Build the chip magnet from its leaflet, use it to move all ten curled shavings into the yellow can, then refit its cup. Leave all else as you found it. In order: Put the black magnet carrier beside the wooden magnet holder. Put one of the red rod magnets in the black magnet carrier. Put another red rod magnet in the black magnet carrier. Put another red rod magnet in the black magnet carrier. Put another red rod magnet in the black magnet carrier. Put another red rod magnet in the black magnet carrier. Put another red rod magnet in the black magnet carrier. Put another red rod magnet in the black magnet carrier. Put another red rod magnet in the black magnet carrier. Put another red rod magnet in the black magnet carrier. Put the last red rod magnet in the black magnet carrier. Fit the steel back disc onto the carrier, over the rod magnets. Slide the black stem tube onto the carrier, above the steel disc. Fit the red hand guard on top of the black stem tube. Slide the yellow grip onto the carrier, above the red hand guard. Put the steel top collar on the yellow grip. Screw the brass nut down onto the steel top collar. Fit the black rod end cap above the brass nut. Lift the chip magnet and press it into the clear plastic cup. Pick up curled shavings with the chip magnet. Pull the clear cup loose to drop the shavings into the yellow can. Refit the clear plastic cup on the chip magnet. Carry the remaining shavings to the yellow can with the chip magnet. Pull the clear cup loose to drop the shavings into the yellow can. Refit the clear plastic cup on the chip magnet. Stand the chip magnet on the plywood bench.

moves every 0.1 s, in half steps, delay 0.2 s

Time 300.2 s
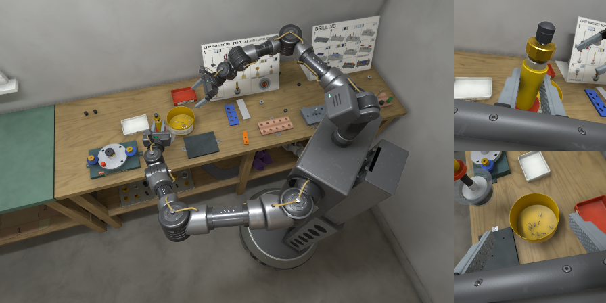C562 R469758465429570486481500598109e575695496 L431752422493520598600501507028e467716302

L497552489
L499532491
R503498499
hold
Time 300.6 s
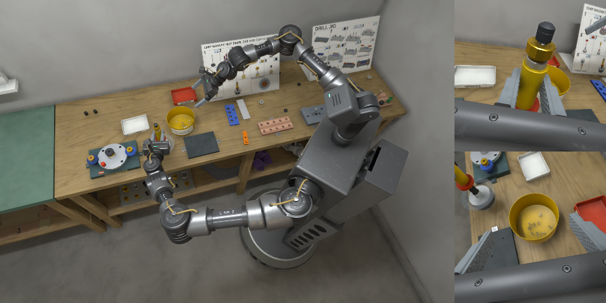C562 R469758465429570487481500598109e575695496 L429764418493521598600501507028e468723302

hold
hold
L503508499
L503520499
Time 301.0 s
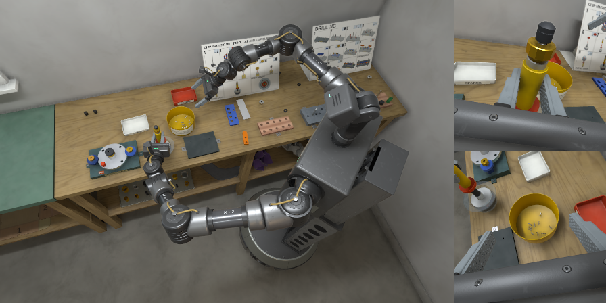C562 R469758465429570486481500598109e575695496 L429767418493521598600501507028e469724302

L503530499
L503526499
L503520499
L502512501
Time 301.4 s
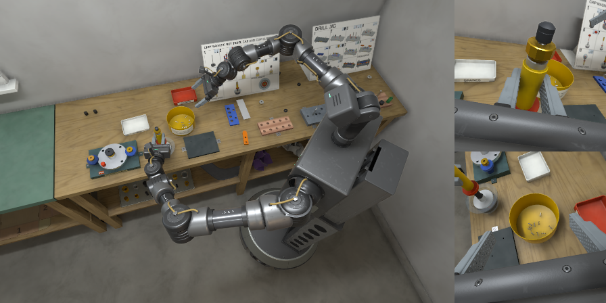C562 R469758465429570486481500598109e575695496 L429770418493521598600501507028e469726303

L502508501
L503508499
L503506499
L501504498
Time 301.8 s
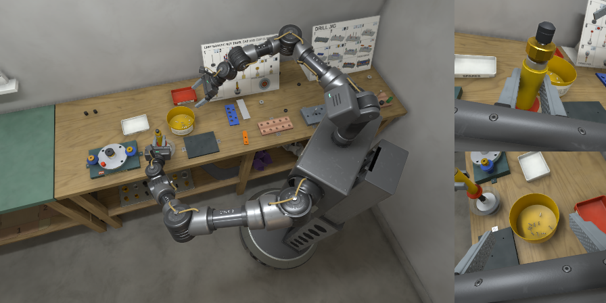C562 R469758465429570486481500598109e575695496 L429774418493521598600501507028e469729304

hold
L503498499
hold
hold
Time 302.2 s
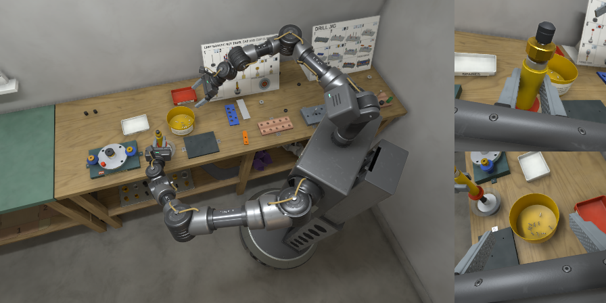C562 R469758465429570486481500598109e575695496 L429776417493521598600501507028e470730305

hold
L500498500
L500502500
hold
hold
